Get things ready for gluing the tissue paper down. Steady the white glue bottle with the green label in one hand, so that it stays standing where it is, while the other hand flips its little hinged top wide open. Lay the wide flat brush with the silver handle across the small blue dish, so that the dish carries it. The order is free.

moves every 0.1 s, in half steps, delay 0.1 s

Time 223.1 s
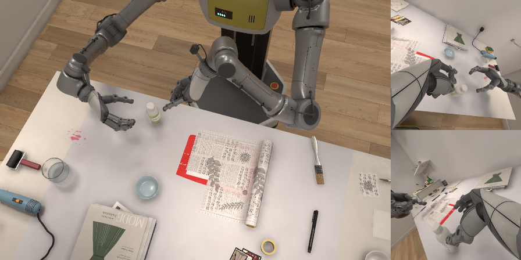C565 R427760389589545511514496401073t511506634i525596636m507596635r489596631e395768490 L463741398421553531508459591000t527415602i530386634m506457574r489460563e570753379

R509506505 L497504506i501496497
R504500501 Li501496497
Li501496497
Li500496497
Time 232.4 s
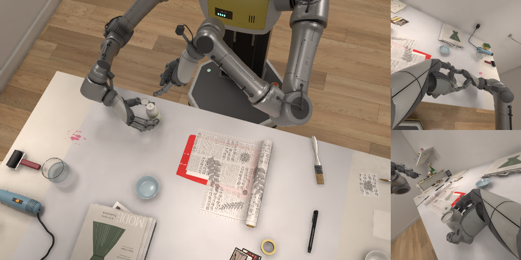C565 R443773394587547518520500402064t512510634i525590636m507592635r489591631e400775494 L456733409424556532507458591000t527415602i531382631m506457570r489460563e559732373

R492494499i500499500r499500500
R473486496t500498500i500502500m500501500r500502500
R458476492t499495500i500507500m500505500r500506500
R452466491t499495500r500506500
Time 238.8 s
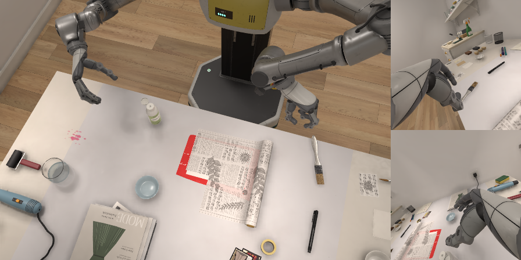C565 R412729395578547459453500412079t511504634i525599636m507599635r488599631e386757512 L570750366511594466414526545010t517468622i518430624m507453580r489456571e606656383

L561568473496464517500
L555568476499466518500
L551570477501468520500e555556500
L546570480501470520500
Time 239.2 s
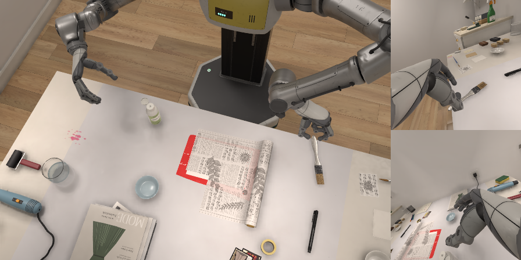C565 R412729395578547459453500412079t511504634i525599636m507599635r488599631e387756512 L583764360509594466403516520010t517468622i518430624m507453580r489456571e616667381

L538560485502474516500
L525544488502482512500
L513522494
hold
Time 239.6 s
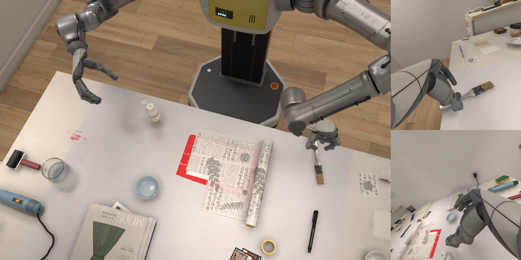C565 R412729395578547459453500412079t511504634i525599636m507599635r488599631e387756512 L590777356504595468400505502010t517468622i518430624m507453580r489456571e624676381

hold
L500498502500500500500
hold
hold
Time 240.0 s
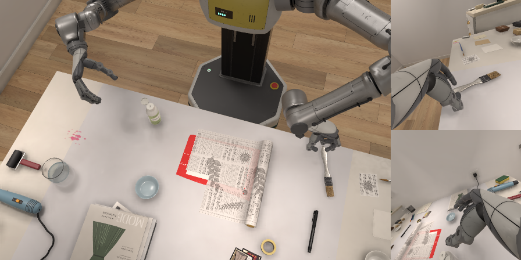C565 R412729395578547459453500412079t511504634i525599636m507599635r488599631e387756512 L591778356504595468400504501010t517468622i518430624m507453580r489456571e624677382

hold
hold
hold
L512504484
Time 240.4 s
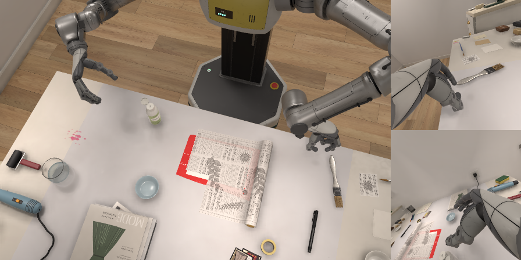C565 R412729395578547459453500412079t511504634i525599636m507599635r488599631e387756512 L591778356504595468400504501010t517468622i518430624m507453580r489456571e624677382

L523510464500500502500
L535516447
L538520440502500502500
L528526454
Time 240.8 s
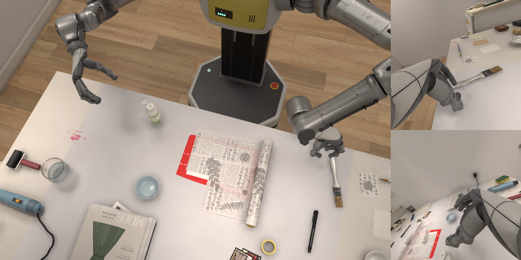C565 R412729395578547459453500412079t511504634i525599636m507599635r488599631e387756512 L595780349503595469400503501010t517468622i518430624m507453580r489456571e627678383

L516530473
L507528491
L502522500498500500500
L500512502
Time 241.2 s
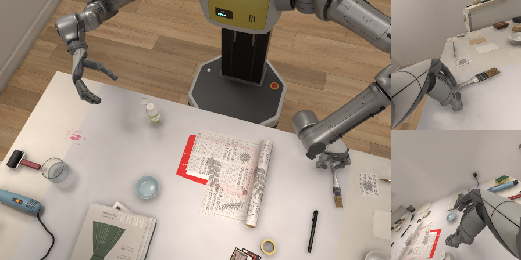C565 R412729395578547459453500412079t511504634i525599636m507599635r488599631e387756512 L599786342503595470400503501010t517468622i518430624m507453580r489456571e627681382

Li499499501
R502498500 L500506502
hold
Li499498503
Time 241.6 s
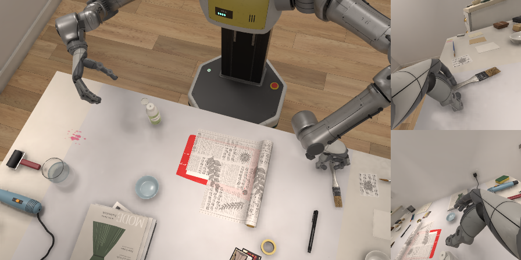C565 R412729395578547459453500412079t511504634i525599636m507599635r488599631e387756512 L599787342503595469400504501010t517468622i519431622m507453580r489456571e627682381

Li498497503
L500504502t500498500i499498503
Lt501495500i500502502
Lt501495500
Lt501495500i500503501
Lt501495500i500503501
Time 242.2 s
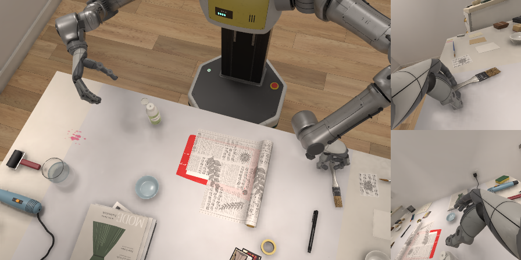C565 R412728395578547459453500412079t511504634i525599636m507599635r488599631e387756512 L599787342503595469400504501005t517464623i519433623m507453580r489456571e627682381

Lt501495500i500503501
Lt501495500
Lt501495500i500502502
Lt501498500i500502502
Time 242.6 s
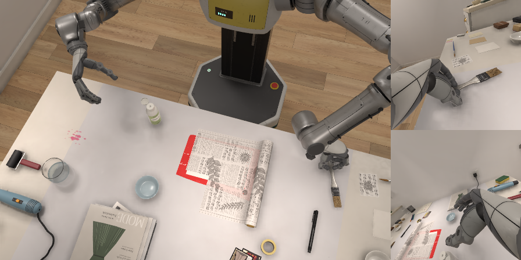C565 R412728395578547459453500412079t511504634i525599636m507599635r488599631e387756512 L599787342503595469400504501000t518459623i519437622m507453580r489456571e627682381

Lt500500499
Lt500500499i500503501
Li500503501
Li500502502
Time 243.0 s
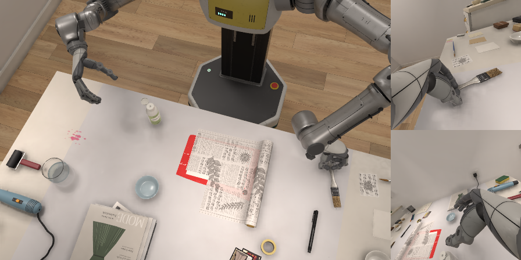C565 R412728395578547459453500412079t511504634i525599636m507599635r488599631e386756512 L599787342503595469400503501000t518459623i520441622m507453580r489456571e627682381

Li500502502
Li500502502
Li499497502
Lt501495498i499500500m500500499r500500499
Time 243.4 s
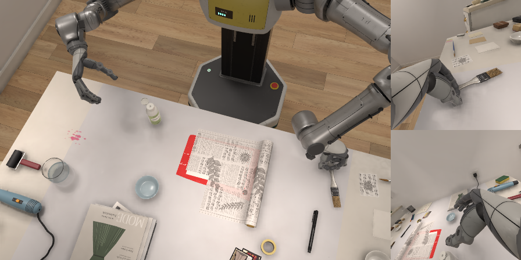C565 R412728395578547459453500412079t511504634i525599636m507599635r488599631e386756512 L599787342503595469400503501000t518459623i520445622m507453580r489456571e627682381

Lt501491497i500503499m500500497r500500497
Lt501489496i501506498m500500496
Lt501490496r500500497
Lt501490496i501505498m500500497r500500497
Lt501490497m500500497r500500497
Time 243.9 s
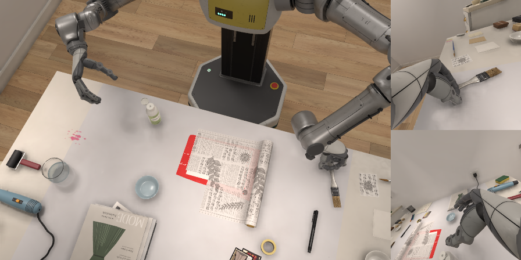C565 R412728395578547459453500412079t511504634i525599636m507599635r488599631e386756512 L599788342503595469400503501000t518457622i520446621m507453576r489456568e627682381

Lt501490497m500500497r500500497
Lt501490496m500500497r500499497
L502494502t501490496i501506498m500500497r500499497
L503486504t501490496m500500497r500499497
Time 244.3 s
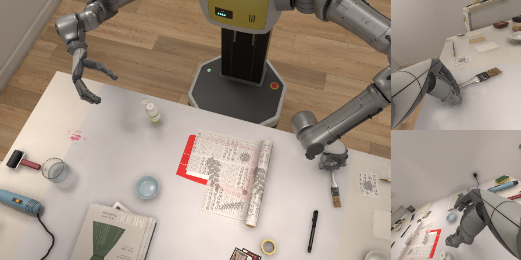C565 R412728395578547459453500412079t511504634i525599636m507599635r488599631e386756512 L599787342503595469400503501000t518457622i520446621m507453572r489456564e627682381

L501470508t501490496m500500497r500499498e503480508
L498458516t501490496i501507496m500499497r500499498e506472511
L497452519t501490496r500499499
L498458516t501490496m500499499r500499499
